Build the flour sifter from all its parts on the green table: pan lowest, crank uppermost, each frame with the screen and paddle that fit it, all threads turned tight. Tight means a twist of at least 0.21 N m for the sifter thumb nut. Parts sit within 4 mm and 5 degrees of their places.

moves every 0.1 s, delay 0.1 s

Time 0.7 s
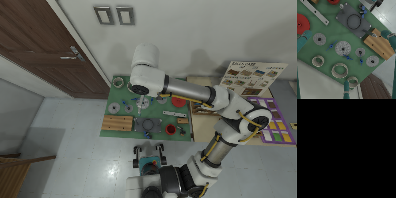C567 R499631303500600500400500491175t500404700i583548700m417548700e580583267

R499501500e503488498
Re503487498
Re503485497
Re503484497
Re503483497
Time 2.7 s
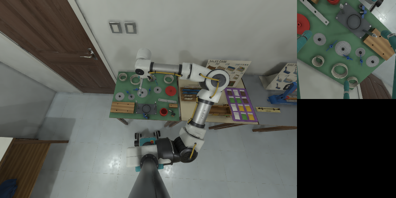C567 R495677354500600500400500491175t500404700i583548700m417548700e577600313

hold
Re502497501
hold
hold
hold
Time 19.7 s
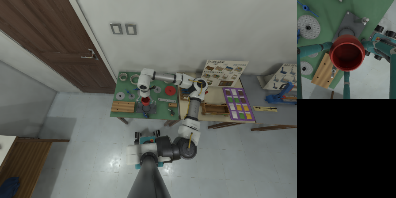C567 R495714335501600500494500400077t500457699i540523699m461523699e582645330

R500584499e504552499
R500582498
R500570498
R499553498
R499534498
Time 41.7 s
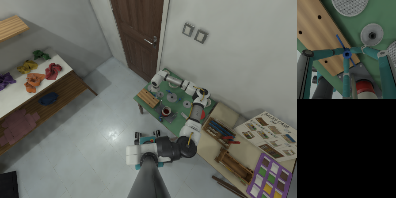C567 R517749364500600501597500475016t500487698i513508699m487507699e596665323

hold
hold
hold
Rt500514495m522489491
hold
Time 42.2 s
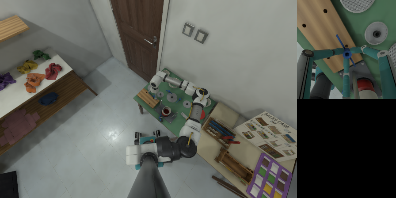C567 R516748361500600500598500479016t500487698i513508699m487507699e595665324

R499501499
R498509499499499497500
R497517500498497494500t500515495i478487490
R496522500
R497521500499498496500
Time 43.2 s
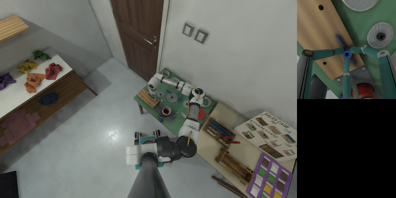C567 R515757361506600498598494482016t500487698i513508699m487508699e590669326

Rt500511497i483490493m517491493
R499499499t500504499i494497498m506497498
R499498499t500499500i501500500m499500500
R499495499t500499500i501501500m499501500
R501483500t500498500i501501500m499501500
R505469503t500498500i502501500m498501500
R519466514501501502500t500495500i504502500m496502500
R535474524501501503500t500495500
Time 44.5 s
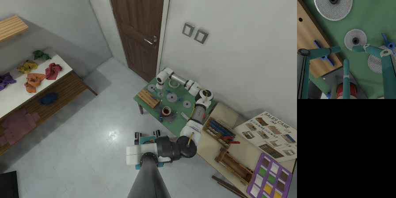C567 R532750373501600499598499480032t500478699i519511699m481511699e601665320

R510504507
hold
hold
hold
hold
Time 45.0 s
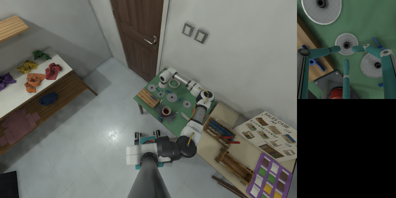C567 R536752377500600500598500479033t500477699i519511699m480511699e602666319

R499515499
R499530499
R500539499
R499536500
R500526500
R499516499
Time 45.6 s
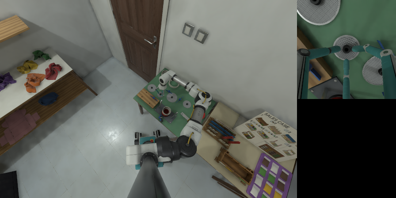C567 R537763377500600499598500479033t500477699i519511699m480511699e601671319

R500508499
hold
hold
hold
Rt500505500i497498500m504498500
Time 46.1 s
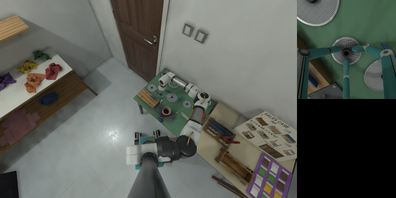C567 R537767377500600500598500479033t500477699i519511699m480511699e601673319

hold
Rt500505500i497498500
Rt500505500i497498500m504498500
Ri497498500
Rt500507498i492495498m508495498
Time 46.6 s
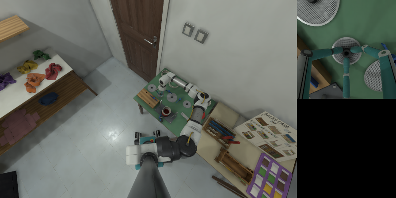C567 R537767377500600500598500479021t500484699i515509699m486508699e601673319

R500500499t500519493i477487490m523487490
Rt500525489i469482484m531482484
R504491496t500520492i474486488m525486488e505494498
R512477489t500516494i478487490m522489490e516487492
R525464479t500515495i479487491m521490491e531480482
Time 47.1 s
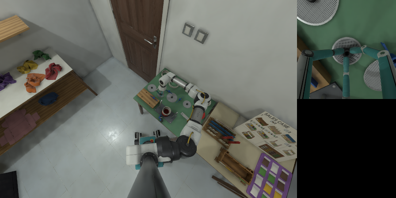C567 R537767377500600500598500480015t500487698i513508698m488506698e601673319

R537457469t500514495i480487491
R546456460i480487492m520490492
R549456455t500513496i481488492m519491492
R544456450
R534454445
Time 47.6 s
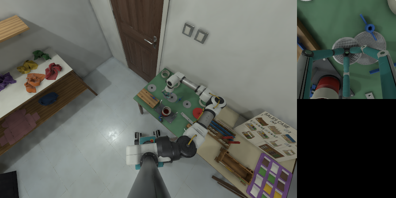C567 R553750364500600501598500479015t500487698i513508699m488507698e617664307

R518453440t500512496i482489492m518492493
R502453437m517492493
R487456435
R474459436i483490493e510487486
R468474438e503491496
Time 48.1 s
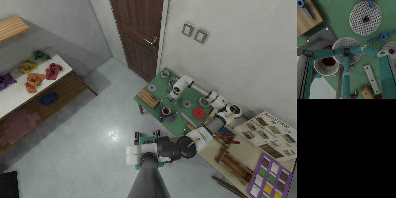C567 R557732340500600501598501479015t500487698i513508699m488507698e630658291

R467497443
R474519455
R484530472
R492528486t500511497i482489493m517493494
R497520495
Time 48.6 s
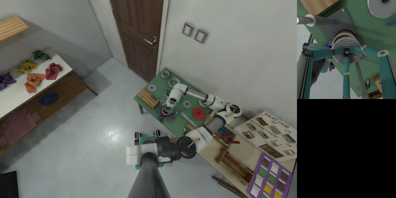C567 R548734321500600500598500479015t500487698i513508699m489507698e631657291

R499511498
R499505499t500511496i483490493m516493494
Rt500510497i484491494m514494495
Rt500509497i485492494
hold
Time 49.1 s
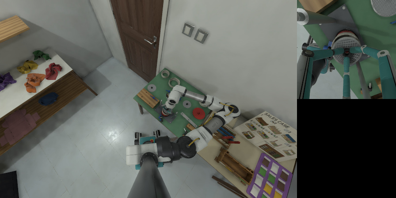C567 R547739321500600500598500479016t500487698i514508699m488507698e630659292

Rm513494495
R499500499
R498507499501500499500
R497516499
R497523499
R498525499
R499522499
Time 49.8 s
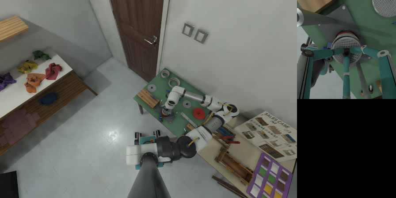C567 R547743321501600500598499479016t500487698i513508699m488507698e630661292

R499517498
R499512498
R499508499501500500500
hold
hold
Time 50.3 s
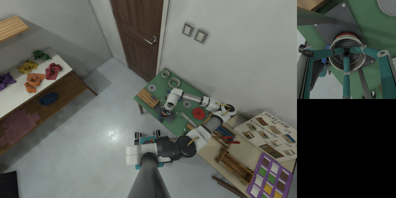C567 R547750321501600500598499479016t500487698i513508699m488507698e629664293

Ri485491494m514495495
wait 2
R499499499t500504499i492495497m508497498
Rt500499500i500500501m500500501
R499498499i501500500m499500500
R498495499500501499500t500499500i501501500m499501500
R493483497500503496500t500498500i502501500m498501500e493493511
R485470494500506492500t500497500m498502500e481489527
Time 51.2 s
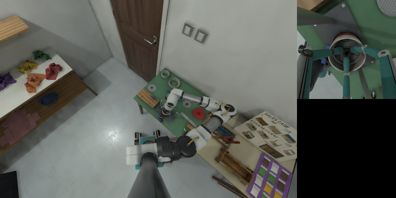C567 R547750321501600501598499479020t500484699i515509699m487508699e629664293

R472466489501512483500t500495500i504502500m495503500
R462470486502518475500t500495500i503502500
R457480485504523468500m496502500e396494588
R457490486507525464500e378485582
R459502485510525462500e367479567
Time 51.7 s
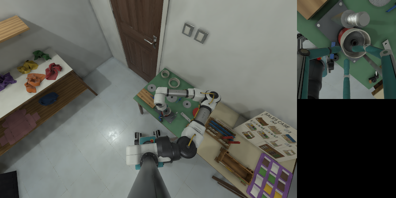C567 R537739316529596499587473459032t500478699i519511699m481511699e608661315

R461512486513524461500i501500500e359479549
R463523486516523461500t500499500e356486530
R464533486518521461500t500499501e354498512
R464543486521519461500e358519494
R464551487522516463500e374546479
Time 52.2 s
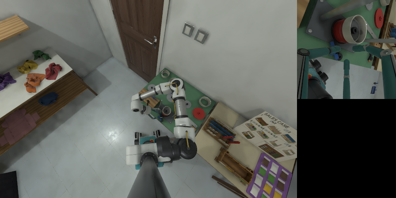C567 R526745311575566497545447428033t500477699i520511699m480512699e552655336

R469548489519511470500e404556472
R478539491514507479500
R488526494509503489500
R495517497e490524491
R498509499
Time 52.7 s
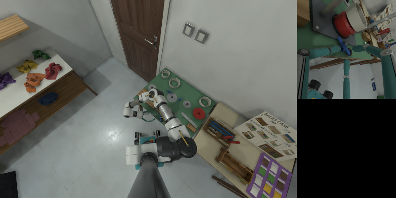C567 R518760307593536497516453413033t500477700i520511699m480512699e516673328

hold
hold
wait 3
R500500499
hold
hold
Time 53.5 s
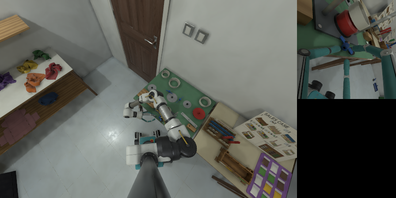C567 R518761308593537498516454413033t500477700i520511699m480512699e515676327

hold
R513505499
R526510498
R534513498
R531511498
R522507498
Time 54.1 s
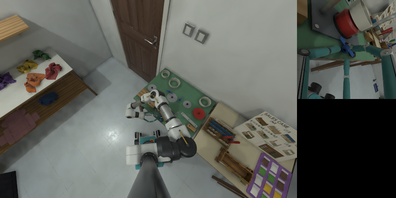C567 R524764307593537498516454413033t500477700i520511699m480512699e519677328

R513504499
R506502499
Rm499499501
hold
hold
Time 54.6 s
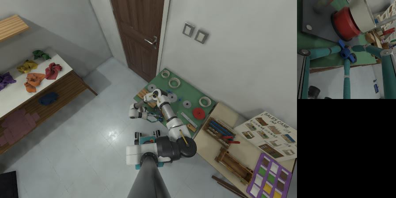C567 R530766307593537498516454413032t500478699i520511699m482512699e523677329

Rt500505500i496498500m503497500
Rm503496500
Rt500505500i496498500m503496500
Rt500503500i496498500m503497500
Rt500507497i492496497m507495497
Rt500512495i486492494m515490493
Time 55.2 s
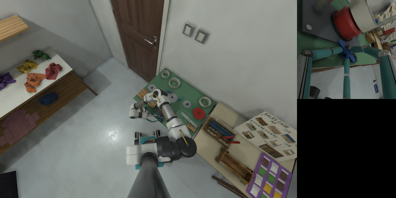C567 R530767307593537498516454413023t500483700i515509699m485510700e523677329

Rt500508497i492495497m511492496
Rt500510497i491494497m513490495
R496490501499500502500t500513496i487493495m516487493
R491474506499500507500t500515495i485491494m519486492
R483461514497500517500m519486491
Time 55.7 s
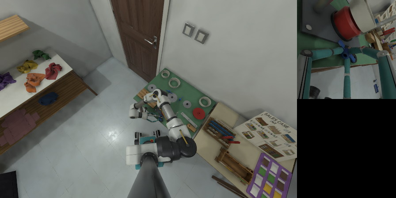C567 R530766307593537498516454413017t500485698i511506698m487510699e523677329

R473458523495499529500t500516495i483491493m521484491
R468463529493498540500t500519493i480490491m523483489
R468470532493496546500t500521492i478488489m525481487
R473475533493496548500i478488490
R479479534494495549500m526480487
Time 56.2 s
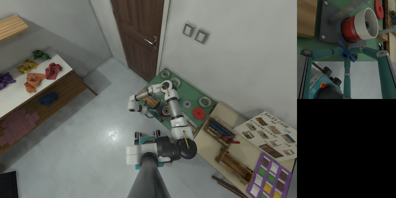C567 R520755316571570495536458417016t500485698i510506697m487510699e541656336

R484481536495494549500i478489490
R490482539496494549500
R493483544497493549500
R497485552499493549500
R499490552500494545500m525479486
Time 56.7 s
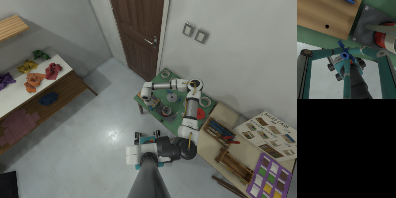C567 R508749331512599492563486423016t500485698i510506697m487510699e584650330

R501498543501496536500
R501505528501498524500
R500508514e518515486
R498507505
hold
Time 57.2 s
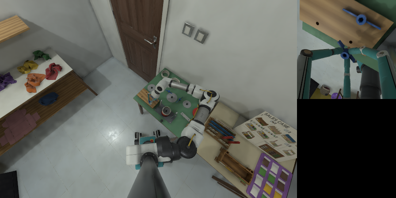C567 R504748346466594491566517427016t500485698i510506697m487509698e607661316

hold
R499500499m525478487
hold
hold
R501508500500502500500
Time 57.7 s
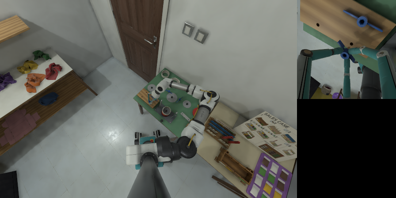C567 R504750347465593491566518427016t500485698i510506697m487509699e607661316

R502516500499504499500
R502522500499505499500
R500520500
R499515499
R499510499500500500500i479489491m524477486
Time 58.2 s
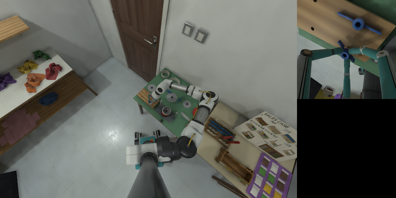C567 R505756347466594492563516424016t500485698i510506697m487509699e607664316

hold
hold
hold
Rt500516495i485492494m519484491
R500499499t500505498i495497498m507494497
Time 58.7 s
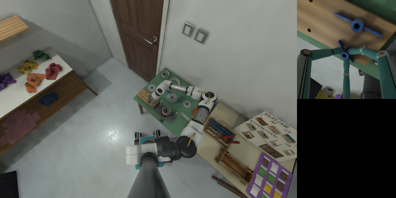C567 R505758347465593492563517424016t500485698i509506697m486508699e607665316

R500498499t500499500i501500500m499500500
R500496499t500499500i501501500m499500500
R501486499501500498500t500499500i501501500m499501500
R500475499502499494500t500498500i502501500m499501500
R496465498504497484500
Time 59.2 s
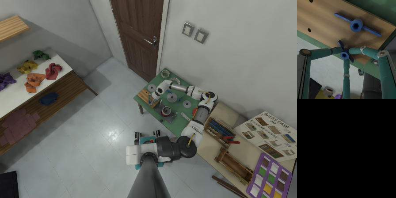C567 R506756347466594492563516424021t500482698i511507697m484510699e607665316

R491463496507495475500i503501500m499500500e456456530
R488467496507495474500i504502501m499500500
R489474497507496478500t500499500i505503501
R493482498504498485500t500498501i504502501m499501500
R496489498502499491500
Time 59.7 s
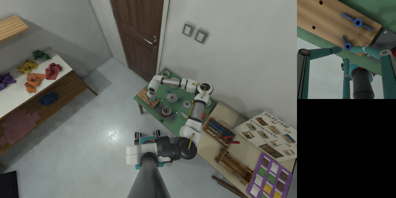C567 R505744347494600499570503429027t500480698i517510698m482510699e594650325

R498494498501499495500i501501501
hold
R499498499
hold
hold
R500515499
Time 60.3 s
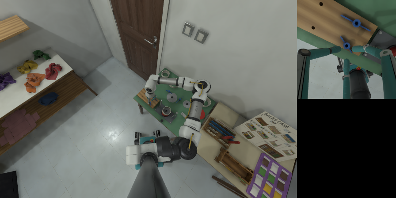C567 R505742347500600500571500430030t500478699i519511699m482511699e588647328

R501530499500499500500
R501539499
R500537500
R499526500
R499517499
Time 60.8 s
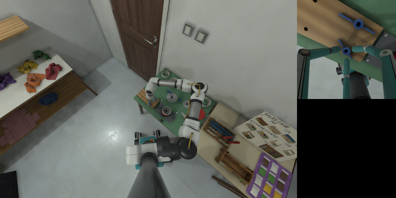C567 R505754347500600500572499430030t500478699i519511699m482511699e587652328

hold
hold
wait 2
Rt500505500i496497500m503498500
R499499499
Rt500505500i496497500m503498500
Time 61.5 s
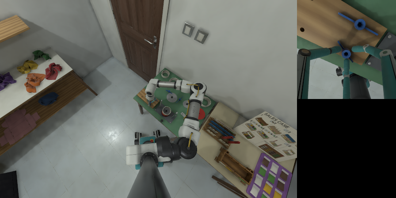C567 R505757347500600500572500430028t500480699i518510699m482511699e586655329

Rt500503500i497498500m503498500
Rt500503499i496498499m503498499
Rt500509496i488493495m511494496
Rt500514494i482490492m517490493
hold
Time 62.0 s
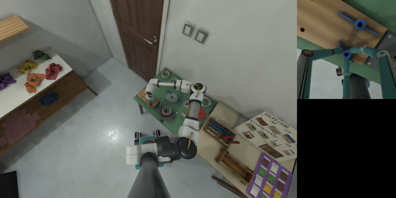C567 R505757347500600500572500430018t500485698i513507699m486508699e586655329

R499489499t500515495i480488491m520488491
R499471499t500517494i477486489m523486489e504484498
R499450499t500518494i476485489m524486489e508473496
R499434499e510467494
R499426498e511463492
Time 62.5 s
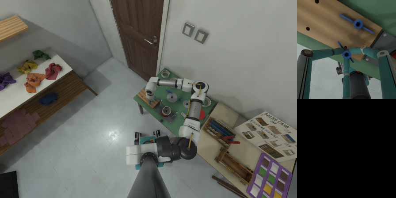C567 R505748347500600500572500430016t500486698i512507698m487508698e587651328

R500422496
R503427486500498500500
R508436470500495499500
R515456453500490499500t500519493i475484488m525485489
R521481439499485499500t500520493i473483487m527484488
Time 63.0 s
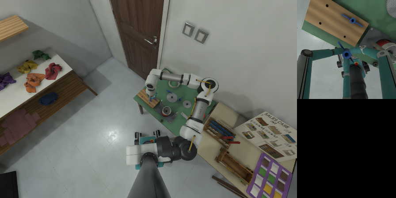C567 R507719342500600501574501432016t500486698i512507698m487508698e592636324

R529503436499481500500t500523492i470482485m530483486e536504479
R540517441499477500500t500524491i469482484m530482485e545511473
R551523456499475500500t500523491
R562524473499476499500i470482485m529482486
R568525490499478499500
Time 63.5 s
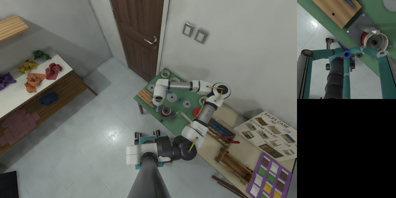C567 R521722320500600501590501456016t500486698i512507698m487508698e607637316

R570525501500482499500
R561525505500486499500
R545523505500490499500
R527519503500493499500
R512514502
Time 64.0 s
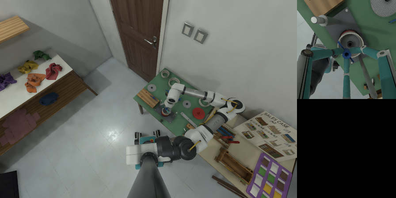C567 R545732321500600500597500477016t500486698i512507698m487508698e627647295

R504509500
Rt500522492
hold
hold
hold
R499499499500485501500e502498495
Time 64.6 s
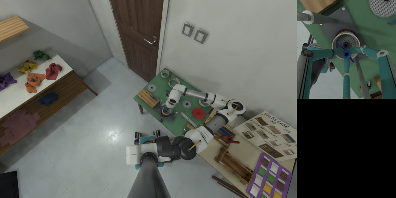C567 R547736321500600500598500479016t500486698i512507698m487508698e629649293

R499500499499471501500
R499500499499458501500
R499501499499453501500
R500501499500451502500
R500501499500450503500
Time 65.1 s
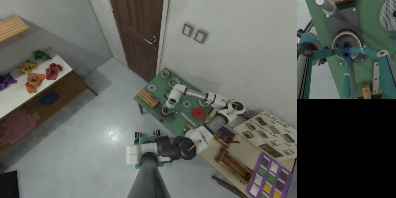C567 R547736321499600499599501517016t500486698i512507698m487508698e630649293

R500501499500450503500e504500493
R499501499500450503500
R499501500500450502500
R499500500501450503500
R500500499501450503500
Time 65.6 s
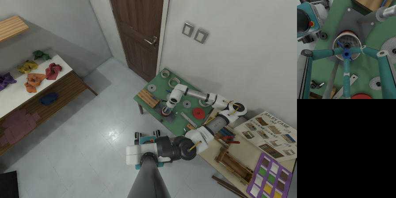C567 R547737321496600497565504576016t500486698i512507698m487508698e631648291

R500500499501450503500
R500500499501450503500
R499501499502450503500t500521492i471482485m528482486e502501496
R499501499502450504500
R499501499502450504500
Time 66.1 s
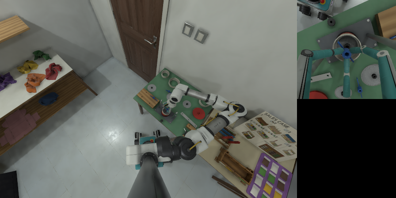C567 R547737321494600496500504600016t500486698i512507698m487508698e631650290

R499500499502450504500
R500500499502452504500
R500500499502461503500t500522492i470482485m529482485e503500495
R500500499502473502500
R499500499501482501500
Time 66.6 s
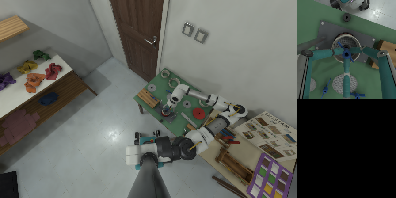C567 R547737320492600494438500578016t500486698i512507698m487508698e632650288

R497499499501487501500e502510497
R497499498501489501500e504525494
R498499498501492500500
Re504520494
hold
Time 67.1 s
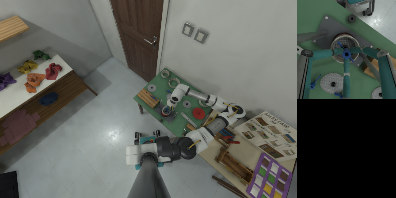C567 R547738320492599494423498564016t500486698i512507698m487508698e632655288

hold
hold
hold
R499500499501513500500
R499500499502526499500
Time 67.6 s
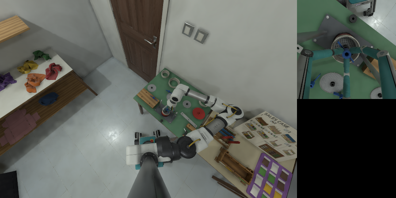C567 R547738321492600494422498562016t500486698i512507698m487508698e632658288

R499500498503538499500
R499500498503541499500
R498500498503538500500
R499500499502532500500
R499500499502523500500
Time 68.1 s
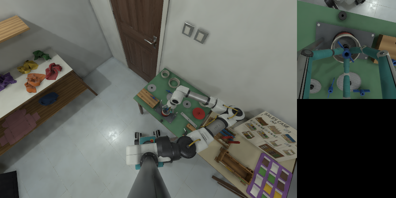C567 R547739321492600501457496590016t500486698i512507698m487508698e634658286

R499500499501515500500
R499503499
R499507499e502499497
R499511499500501500500
R499514499
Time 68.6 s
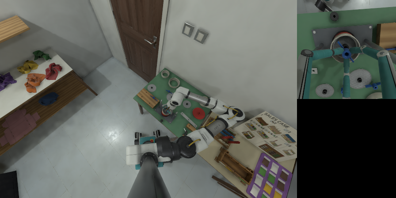C567 R547740321492600504477495597016t500486698i512507698m487508698e634658285

R499514499
R499514499
R499512499
R499510499
R499506499
